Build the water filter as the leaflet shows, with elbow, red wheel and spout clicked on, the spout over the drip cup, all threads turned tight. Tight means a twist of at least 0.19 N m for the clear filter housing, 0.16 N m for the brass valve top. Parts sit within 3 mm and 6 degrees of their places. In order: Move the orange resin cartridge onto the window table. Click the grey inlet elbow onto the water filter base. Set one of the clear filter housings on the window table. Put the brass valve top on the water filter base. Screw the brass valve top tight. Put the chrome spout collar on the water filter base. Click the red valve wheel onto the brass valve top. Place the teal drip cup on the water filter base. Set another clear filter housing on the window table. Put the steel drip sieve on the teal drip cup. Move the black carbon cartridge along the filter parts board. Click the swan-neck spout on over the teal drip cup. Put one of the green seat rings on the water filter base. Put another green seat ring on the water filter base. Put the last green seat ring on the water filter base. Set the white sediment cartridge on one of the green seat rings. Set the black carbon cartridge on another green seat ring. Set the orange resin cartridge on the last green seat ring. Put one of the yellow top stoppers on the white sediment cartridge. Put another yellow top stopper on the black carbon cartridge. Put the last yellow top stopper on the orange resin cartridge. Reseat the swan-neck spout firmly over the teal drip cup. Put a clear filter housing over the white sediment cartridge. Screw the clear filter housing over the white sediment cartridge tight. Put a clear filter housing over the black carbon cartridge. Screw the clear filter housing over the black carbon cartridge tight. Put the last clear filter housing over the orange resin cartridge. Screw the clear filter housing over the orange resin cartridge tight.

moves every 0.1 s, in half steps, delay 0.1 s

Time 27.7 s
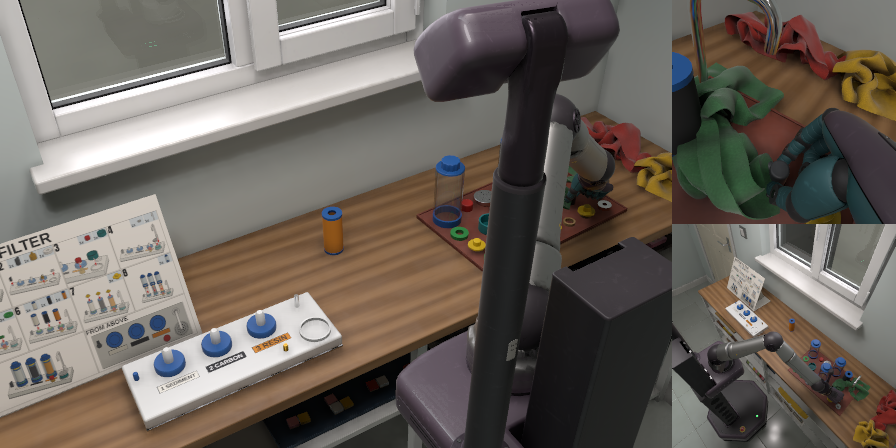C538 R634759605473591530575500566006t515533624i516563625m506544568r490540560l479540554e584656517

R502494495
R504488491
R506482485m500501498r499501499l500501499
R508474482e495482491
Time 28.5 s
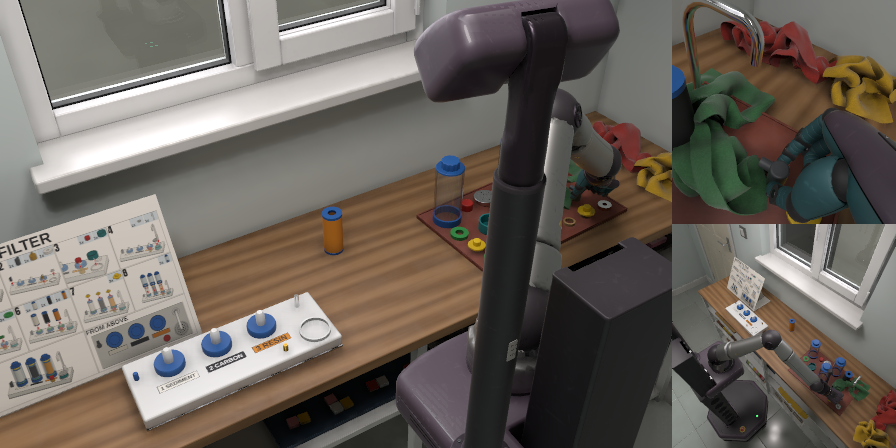C538 R635753602473591531575500566006t515533624i516563625m506545563r490542556l478542551e583652515

R500410496e463464487
R493390492e453454481
R482378489e446446473
R465380478e440438462
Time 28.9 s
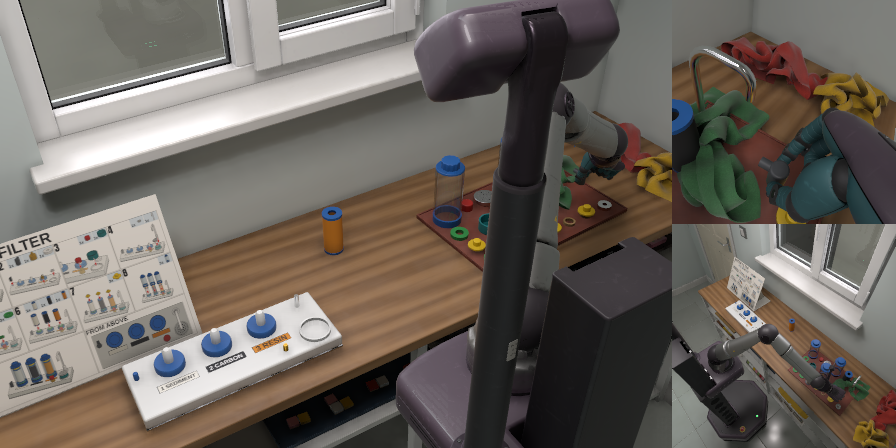C538 R636739601473591531575500566007t515533624i516563625m506545563r490543556l478542551e578646512

R443390468e431432451
R422406454e426428441
R406420447
R396438441
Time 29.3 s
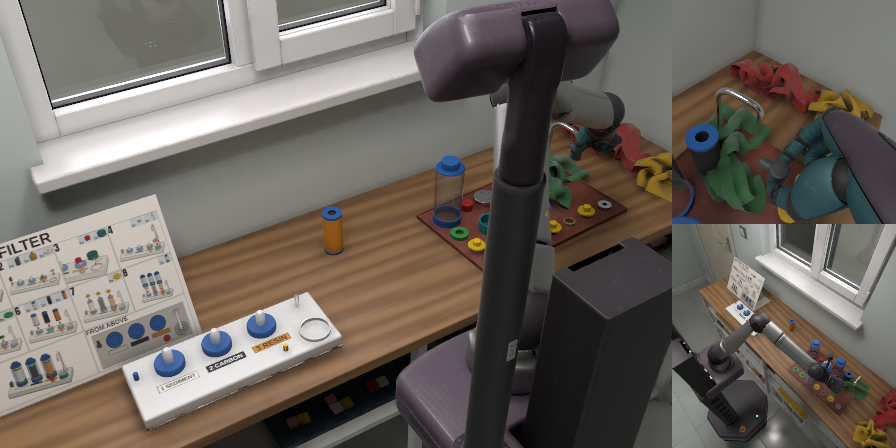C538 R627720597473591531575500566007t515533624i516563625m506545563r490543556l478542551e567634504

R387456437
R383474435
R380488432
R380500432
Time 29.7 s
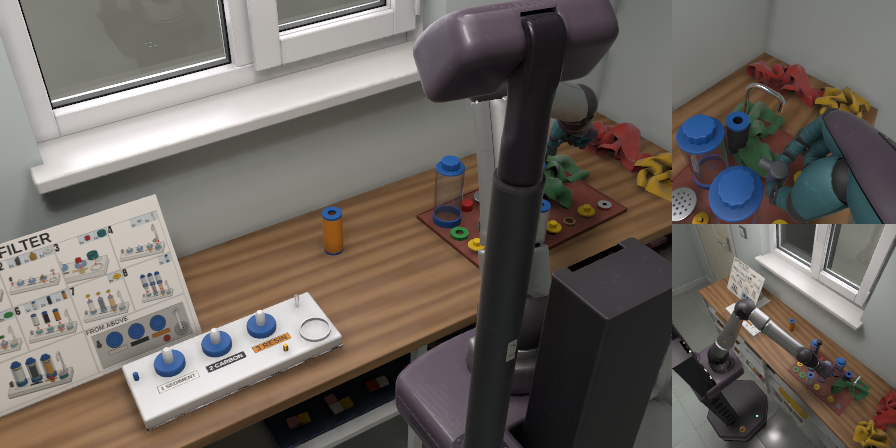C538 R609711587473591531575500566007t515533624i516563625m506545563r490543556l478542551e554623491

R380506432
R381510434
R381512434500500500500
R381512434
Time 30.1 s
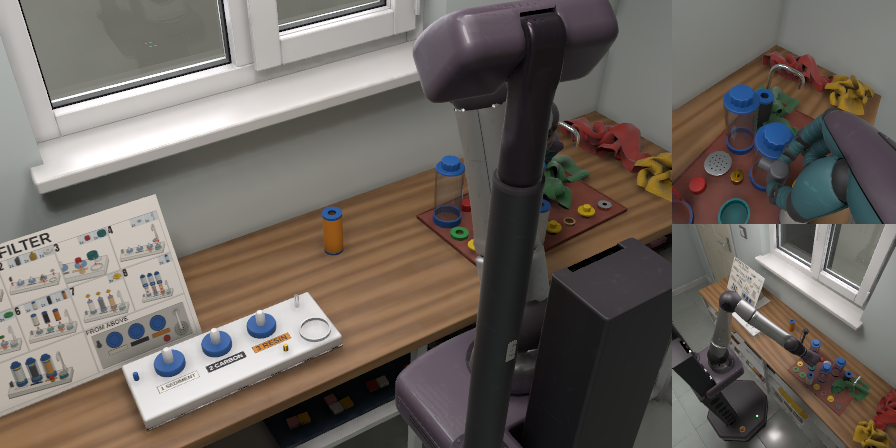C538 R588712575473591531575500566007t515533624i516563625m506545563r490543556l478542551e545616476

R381512434e412502428
R381512434e400512428
R381514434e393522423
R379512435e390532415
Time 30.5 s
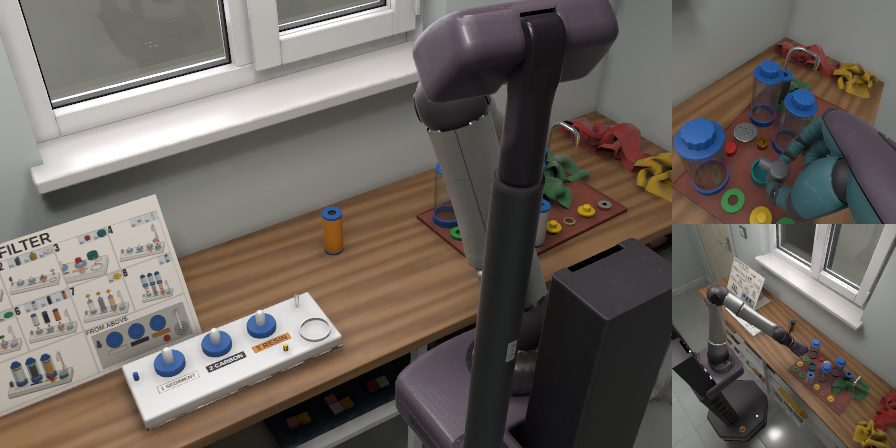C538 R568714564474591531575499566007t515533624i516563625m506545563r490543556l478542551e532616464

R379512435t502511497e388544407
R379512435500500500500e388558398
R381512434
R382512433
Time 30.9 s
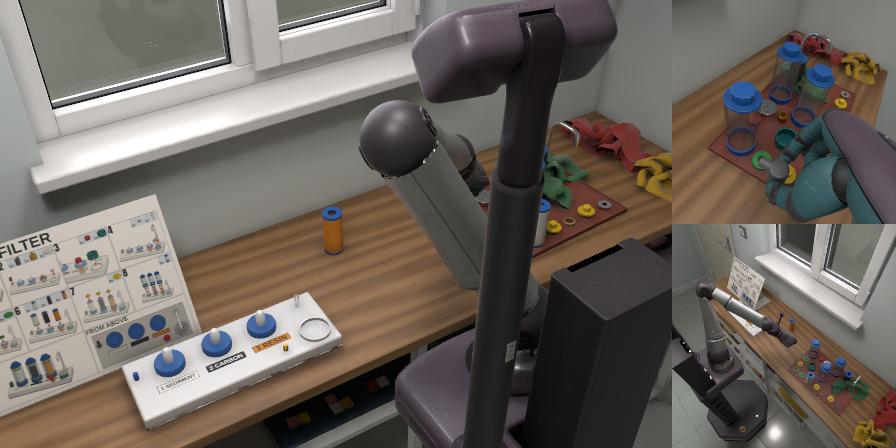C538 R547716553474591531576499566007t516533624i516563625m506545563r490543556l478542551e512623448

R382512433
R383512435
R382514436499500503500
R382512436
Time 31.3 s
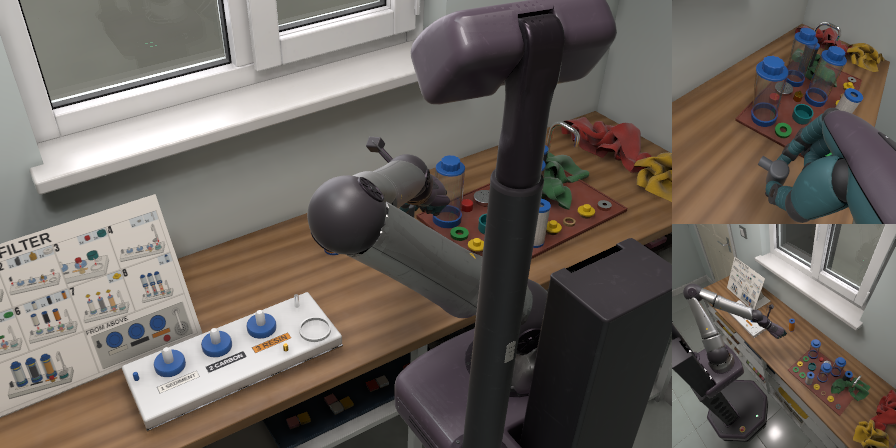C538 R526719541474591531576499565006t516533624i516563625m506545563r490543556l478542551e496638427

R383514435
R383512435
R383514435
R383514435e501590419
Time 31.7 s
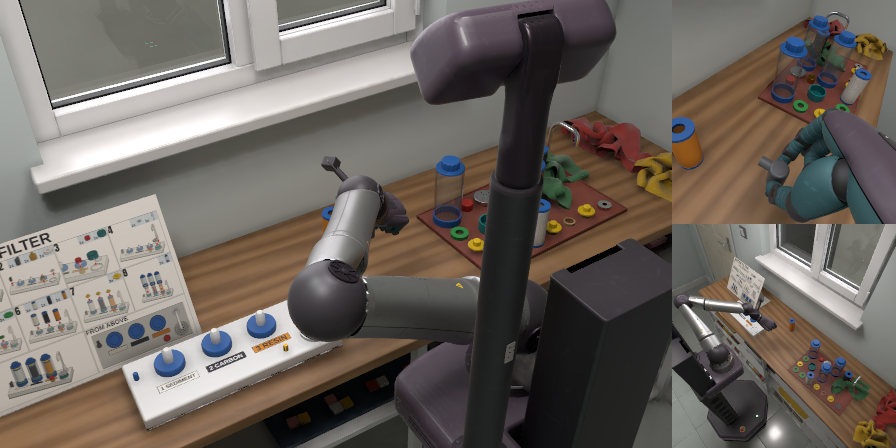C538 R506721530473591531576500565006t516533624i516563625m506545563r490543556l478542551e491656408

R383514435
R384514436
R384514436
R384512436
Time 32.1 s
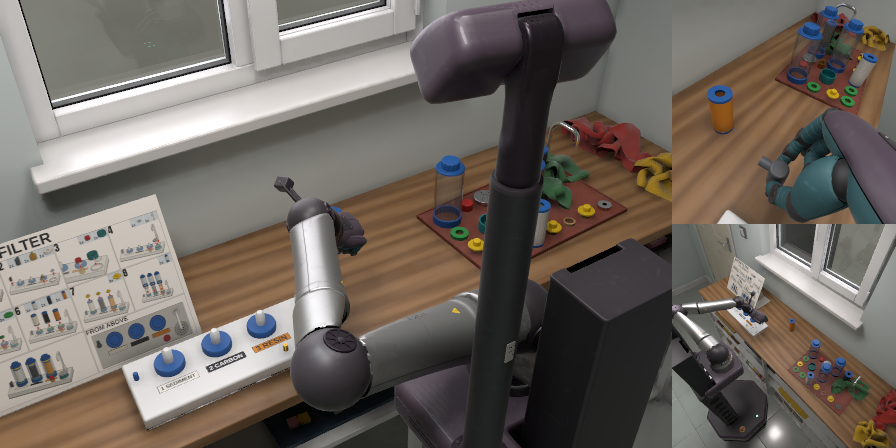C538 R485723518473591532576500565006t516533624i516563625m506545563r490543556l478542551e492670395

R383512435
R383512435e504546479
R383514435e499546489
R382514436498502501500
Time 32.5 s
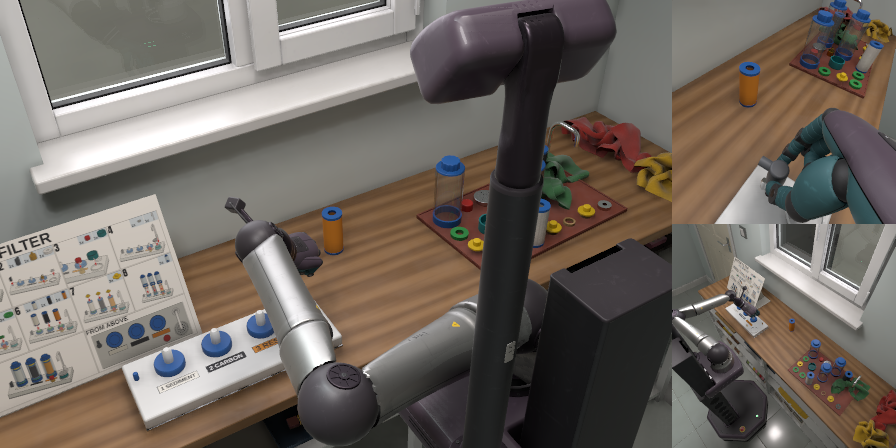C538 R462726506473591531576500565006t516533624i516563625m506545563r490543556l478542551e493681389

R382514436
R384512436
R384512436
R384512436e476524527
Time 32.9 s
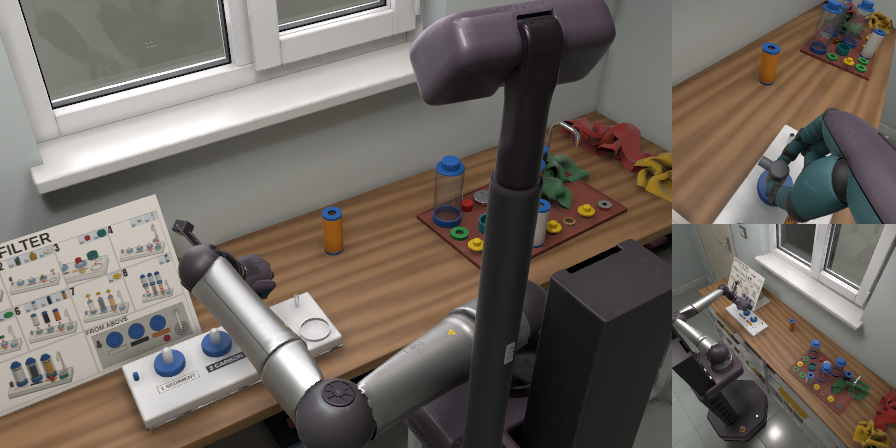C538 R444728496474591531577500564006t516533624i516563625m506545563r490543556l478542551e492685389

R383514435e471526534
R384514436
R383514435
R387518437
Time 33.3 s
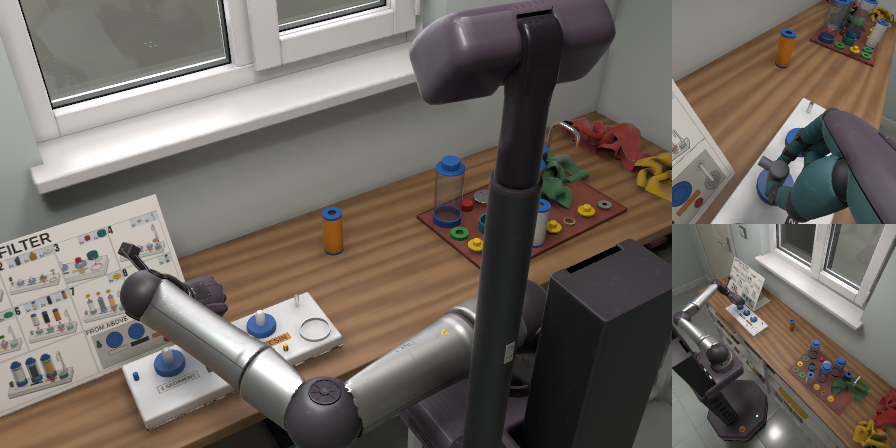C538 R424731484474591531577500564006t516533624i516563625m506545563r490543556l478542551e488689394

R392524441
R408532451
R427542460
R450544473
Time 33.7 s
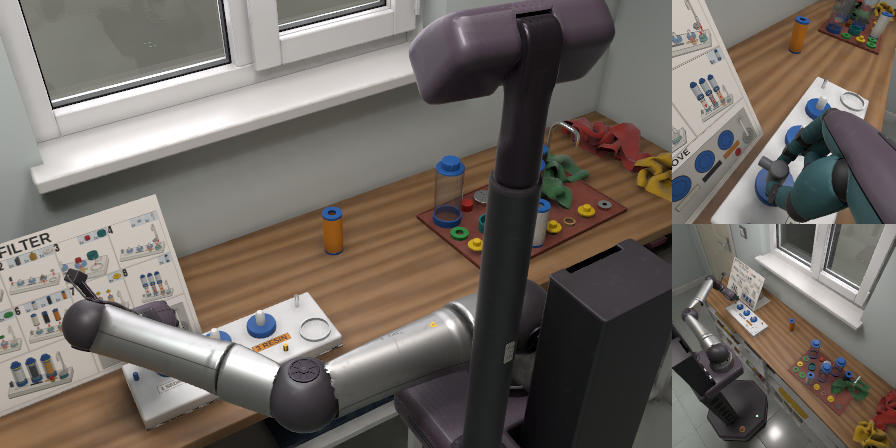C538 R405735474474591532577500564006t516533624i516563625m506545563r490543556l478542551e481691406

R469540481
R482528489
R494516494500500500500
hold
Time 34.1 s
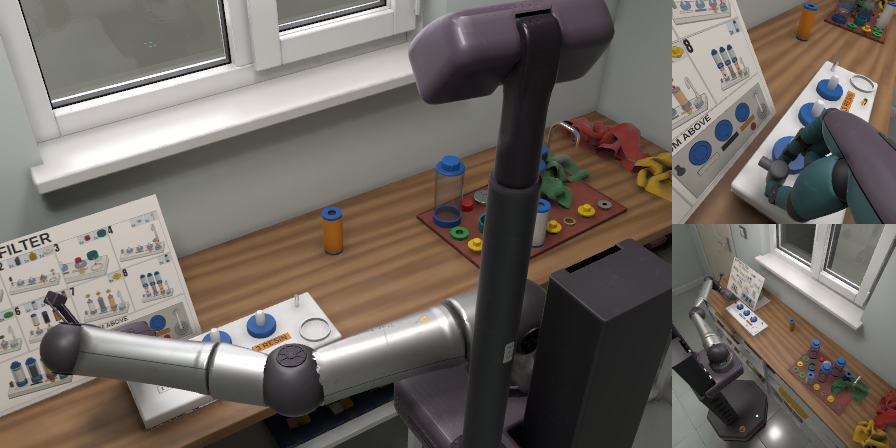C538 R397742470474591531577500564006t516533624i516563625m506545563r490543556l478542551e477695415

hold
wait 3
R504496503
R505496502
hold
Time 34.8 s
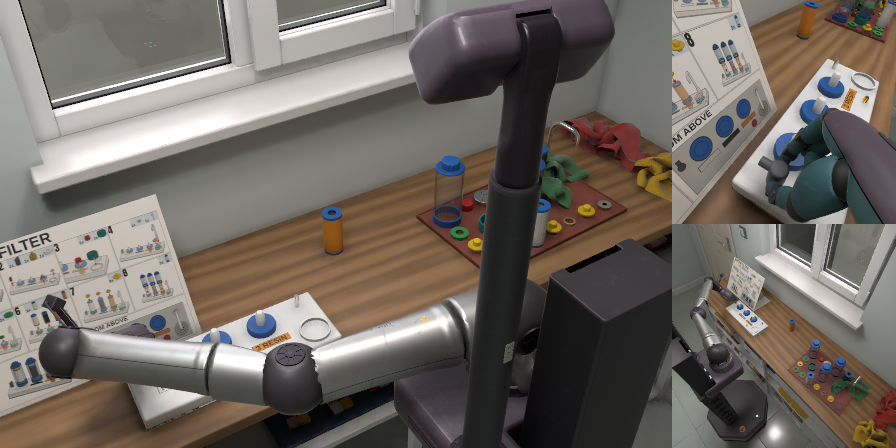C538 R397743470474591531577500564006t516533624i516563625m506545563r490543556l478542551e477695415

R504498500
hold
Rt500510497
hold
R503500501
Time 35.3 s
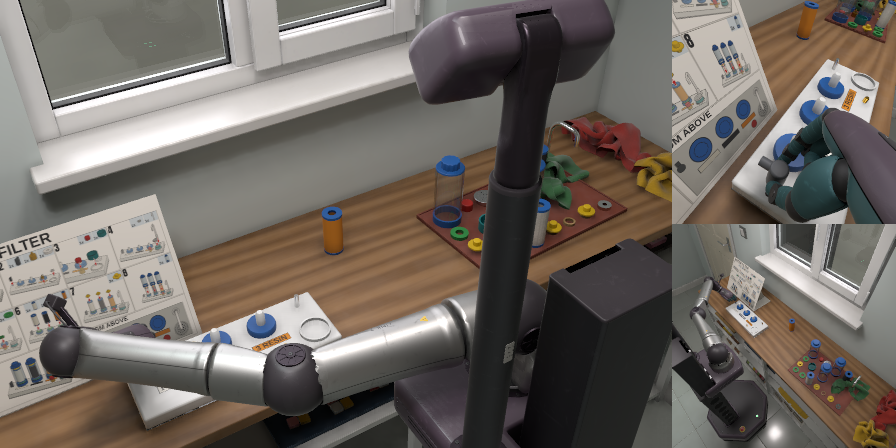C538 R397743470474591531577500564007t516533624i516563625m506545563r490543556l478542551e477695415

R503510501
R502522499499498498500
R502534499
R502538499e497528511
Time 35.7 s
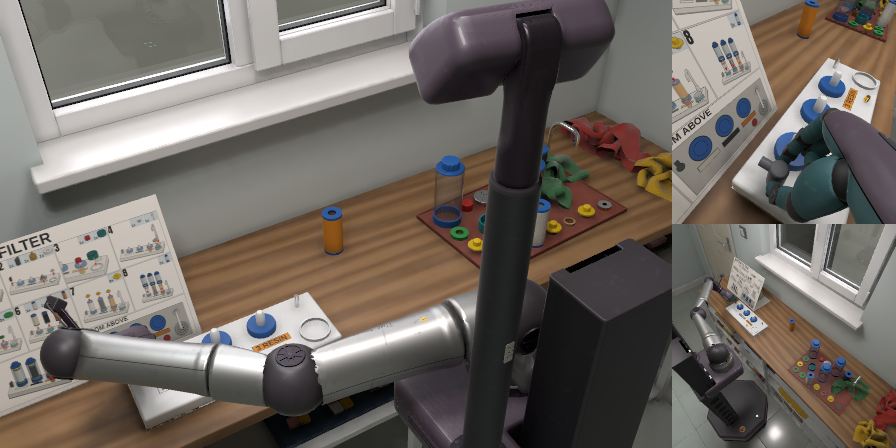C538 R397744470474591531577500564007t516533624i516563625m506545563r490543556l478542551e477696415

R502536499
R503530498
R504518500
R504508500
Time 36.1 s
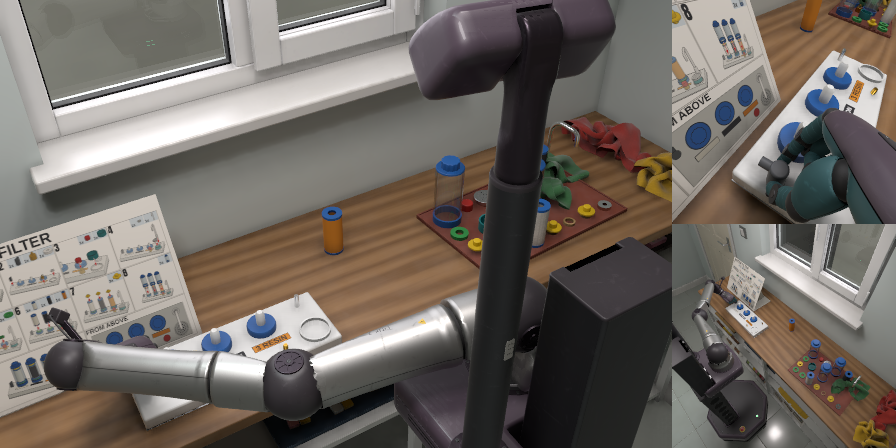C538 R397751470475592531576499565007t516533624i516563625m506545563r490543556l478542551e477700416

hold
hold
hold
hold
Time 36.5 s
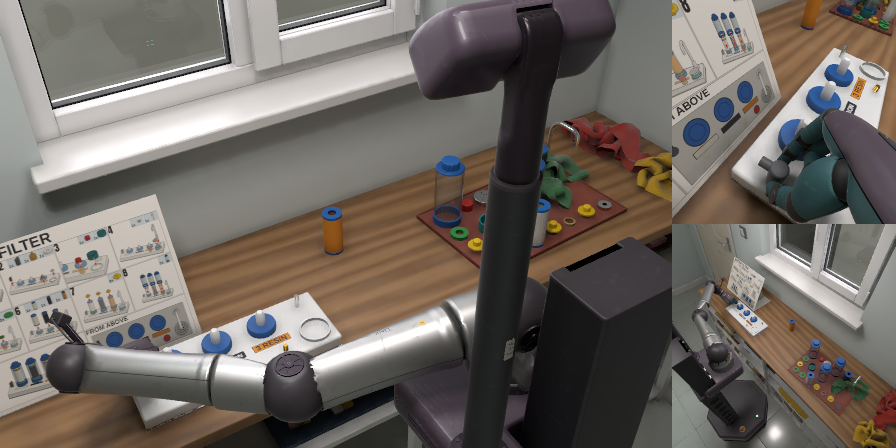C538 R397752470474592531576499565006t516533624i516563625m506545563r490543556l478542551e477700416

hold
R503500498
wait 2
Rt501518494i502482493m500499501r500500501l501499501
Rt502526490i504474489
Rt502527489i505473488
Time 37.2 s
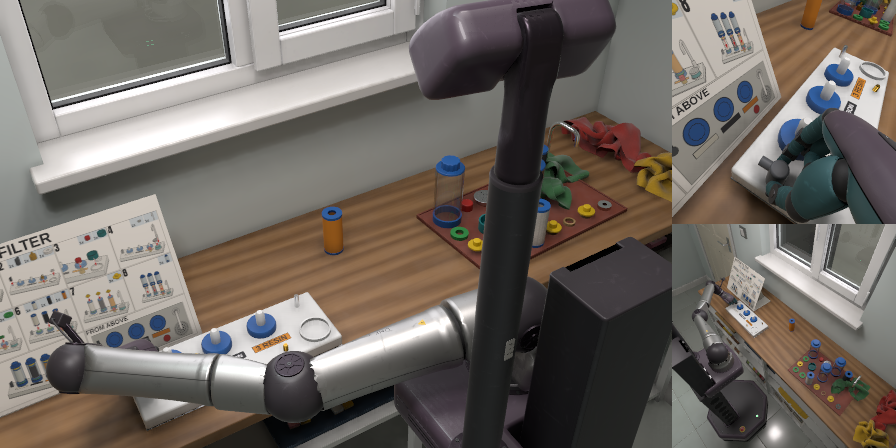C538 R397752470474592531576499565006t516533624i515563625m506545563r490543556l478542551e477700416

R503500498r500500499
Rm500501499l500500499
Ri504474489
hold
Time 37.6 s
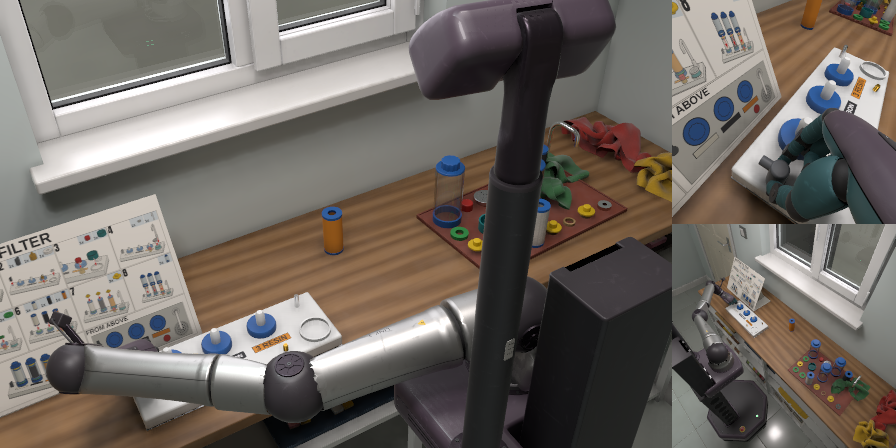C538 R397752470474592531576499565005t516533624i516562625m506545563r490543556l478541551e477700416

hold
R504502500498496501500
R504504500498492501500
R504508500500492500500
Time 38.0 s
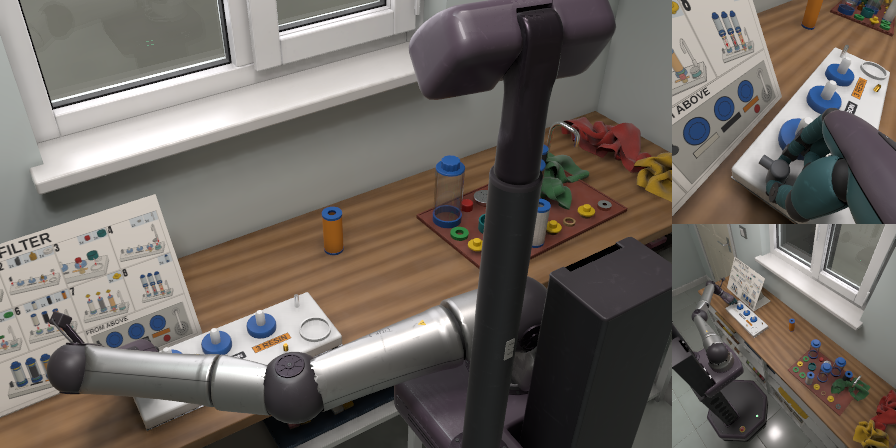C538 R397752470474592530575500566005t516534624i516562625m506545562r490543556l478541551e477700415

R504512500
R503516498
R502520499
R503524501
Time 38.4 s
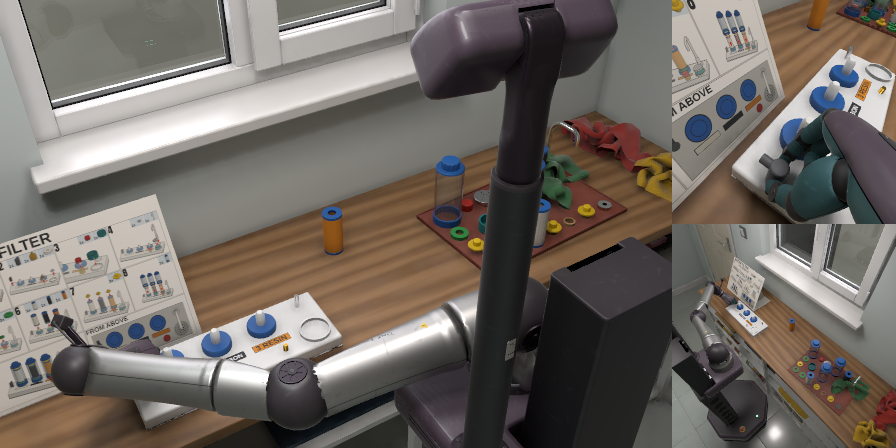C538 R397753470473591530573499568005t517534624i516562625m506545562r490543556l478541551e478701413

R503524501
R503524501
hold
hold
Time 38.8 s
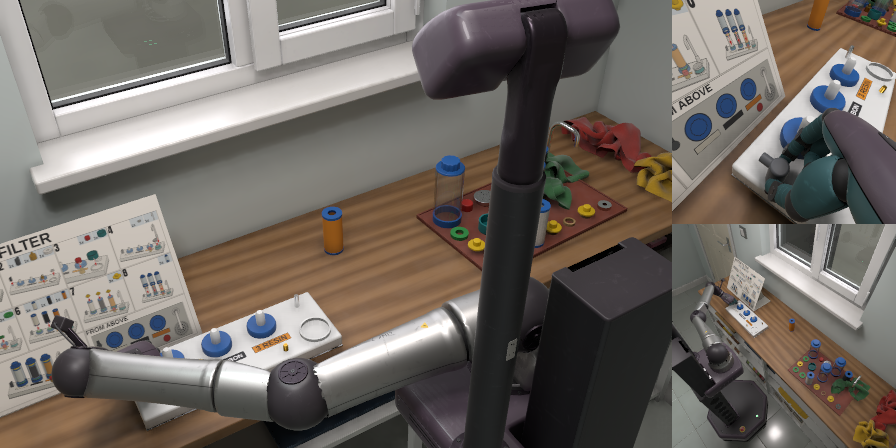C538 R397753470473591531573499568004t518534624i516562625m506545562r490543556l478541551e478701413

R503512501
R503502501
R503496501
R503490501
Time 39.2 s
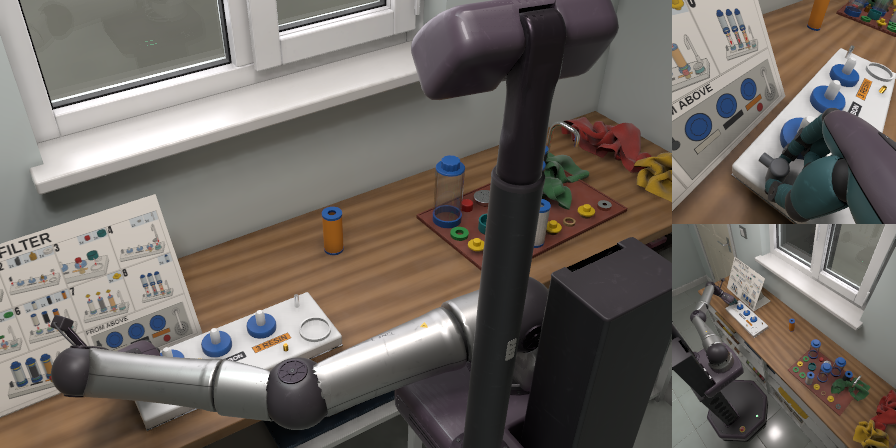C538 R397753470473591530573499568005t517534624i516562625m506545562r490543556l478541551e478701413

R504490500
R504490500
hold
hold
Rt501514496i502486496
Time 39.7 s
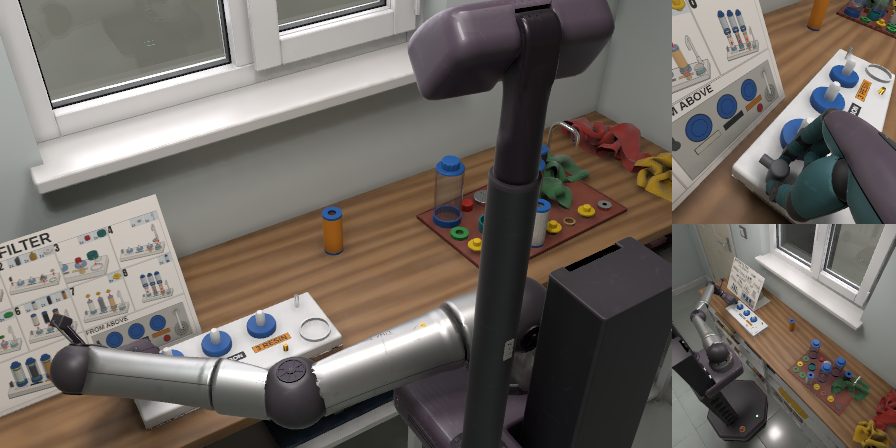C538 R397753470474592530573499568005t516534624i516562625m506545562r490543556l478541551e478700413

R503490498t501500500i501500500
Rt500498500i500502500
Rt500497500i500504500
Rt500493500i500506500m500500502r500499502l500499501
Rt499492500i499507500m500498507r500497503l501498505
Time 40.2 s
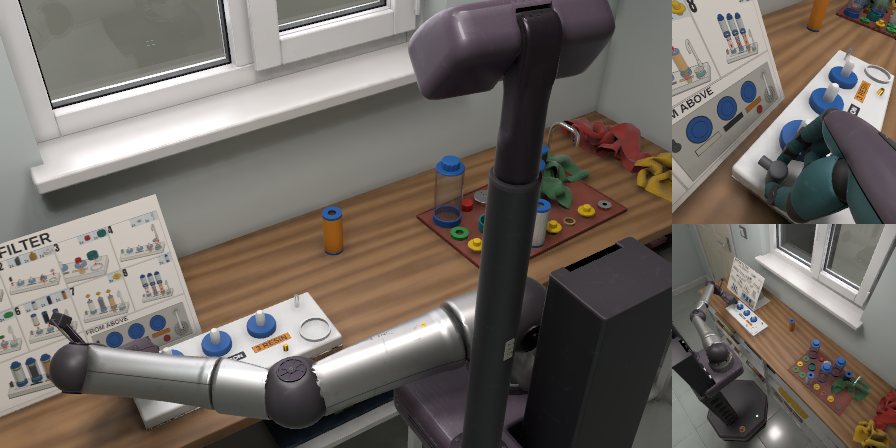C538 R397752470473592530574499568010t516531624i516565625m506545562r490543556l478541551e478700413

Rt499494500i500503500m500498507r500498506l500499504
Rt499498500m500499508r500499504l500499503
Rm500500505l500499504
R503496501i500499500m500500503r500501504l501499504
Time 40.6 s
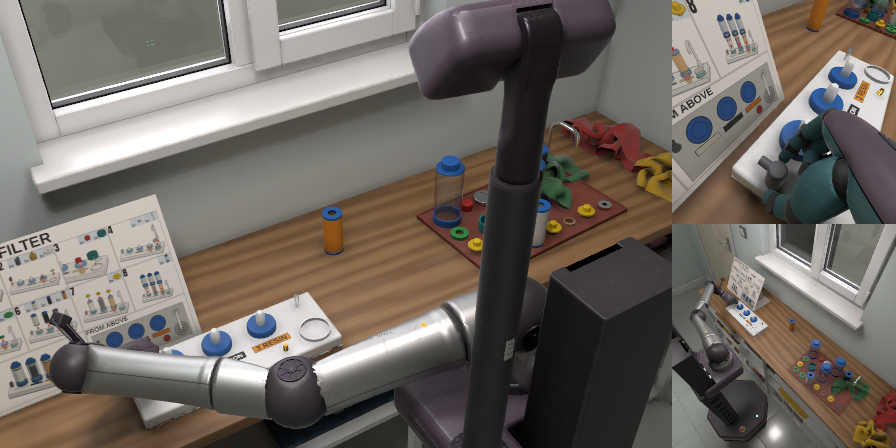C538 R397752470473592530573499568018t515524624i515571625m506543570r490540561l478540555e478700413

R503484501m500500502l501500504
R503468501l501500502
R504452500r500500502
R503444498r500499501
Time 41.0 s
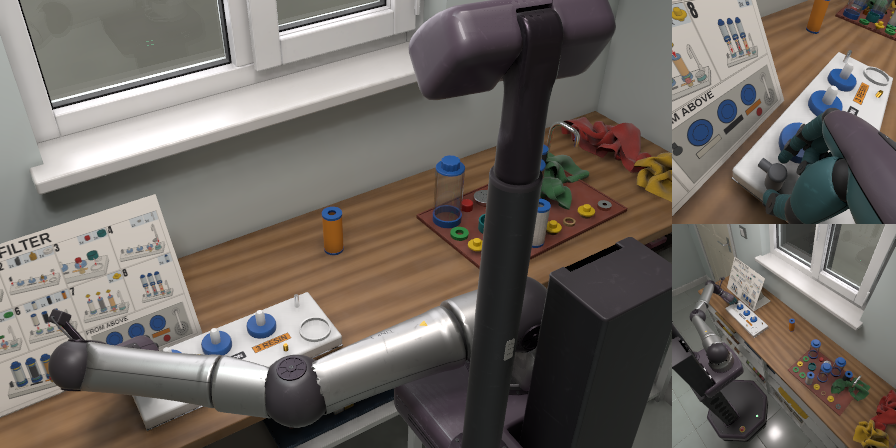C538 R397750470473592530574499568018t515524624i515570625m507543574r490541565l479539559e478699413

R503446498
R503454501
R503472501
R503484501
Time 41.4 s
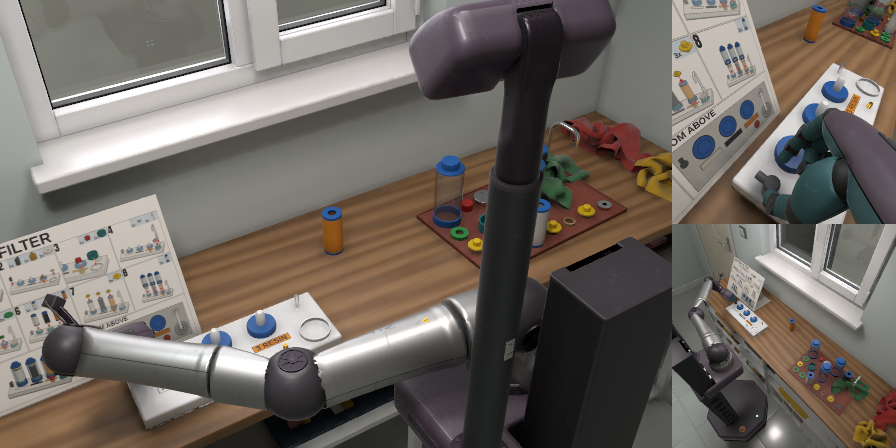C538 R397741470473592530573500568018t515524624i515570625m507543574r490540566l479539560e478694412

hold
hold
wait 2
Rt500496501i500505501m499500505
Rt499485502i502515502m499504521
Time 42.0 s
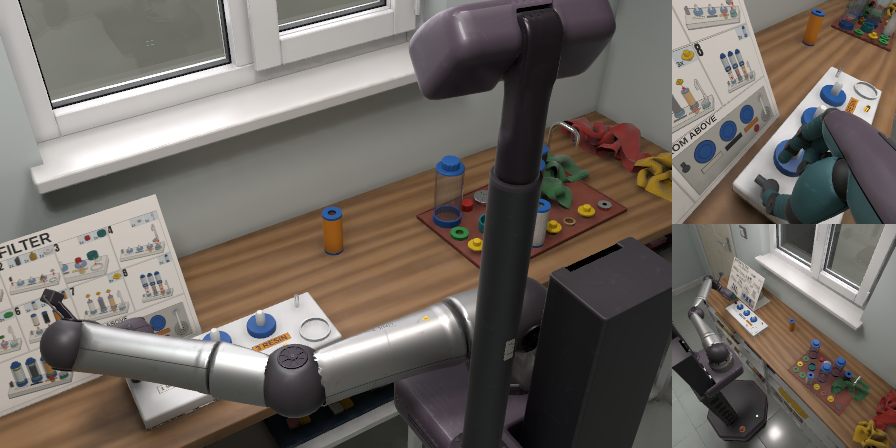C538 R397739470473592530574499568018t515524624i515570625m507543574r490540566l479539560e478693412

Rt500473501i505528501m498525543
Rt500470498i504527498m498548544
Rt501478496i506520496m500558528
Rm502537509
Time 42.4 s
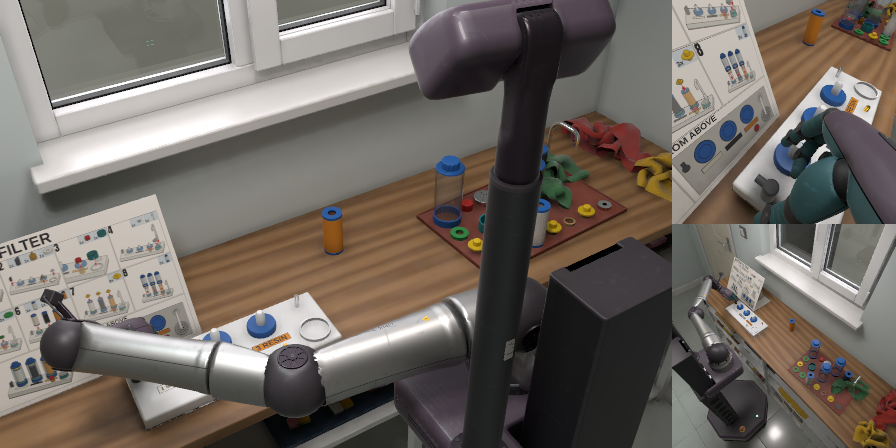C538 R397739470473592530573499568066t515499626i519597627m504564616r490540566l479539560e478693412

Rm502520501
hold
Rt499503501i501501500m501497500
R515494506500498500500t499518502i501491500m500489500
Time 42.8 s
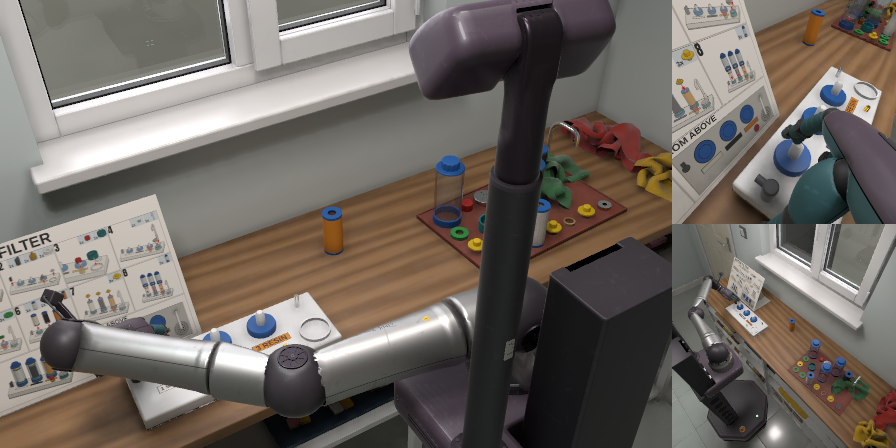C538 R397739470473592530573499568096t516488623i523601626m506605626r490540566l479539560e478693412

R529486516498496501500m500489500
R553478530497490499500i500492499m500488500e528498436
R577470544496486497500t500509500i500492499m500488500e536490425
R597466555498484497500t500504500i500490500m500490500e541482422
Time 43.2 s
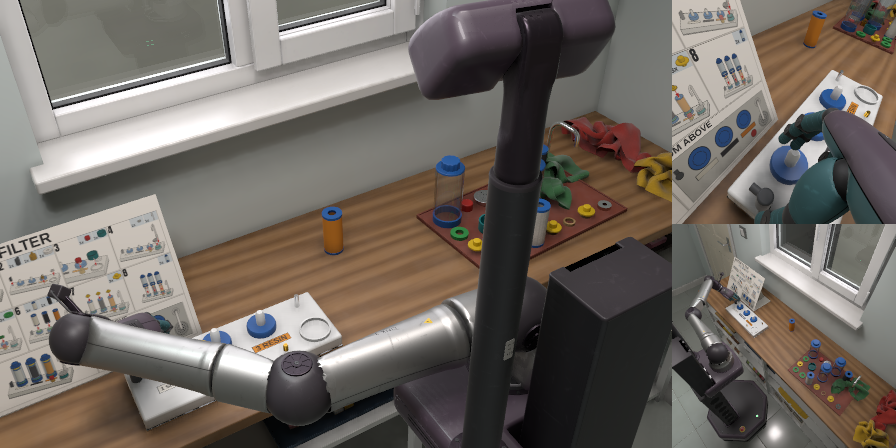C538 R402737473473592527571500571070t515506625i524591626m506591625r490540566l479539560e482692403

R609466563497482495500t500504500i500496500m500495500e542472431
R615466566497480495500t500499500m500499500e538466442
R616468568497480495500t501508499i500498499m500496499r500500499l500501499e535462453
R618468567497480495500t500499500i500500499m500499500r500500501l500501500e531456465
